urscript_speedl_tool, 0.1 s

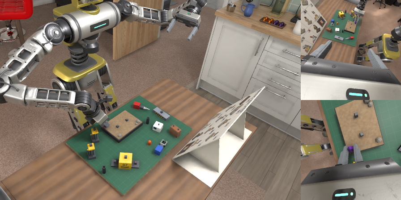R -121 811 782, 34 88 33, 71 0 -71, 17. L 196 524 1151, -46 59 -66, -82 0 57, 110. Base. Camera 1666, 6 64 76, 99 -10 0

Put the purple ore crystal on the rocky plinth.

speedl(in_tool([0.000, 0.000, 0.000, 0.00, 0.00, 0.00]), a=5) # right
rq_move(254) # right
speedl(in_tool([0.000, 0.000, 0.000, 0.00, 0.00, 0.00]), a=5) # left
rq_move(0) # left
set_base([0.000, 0.000, 0.00])
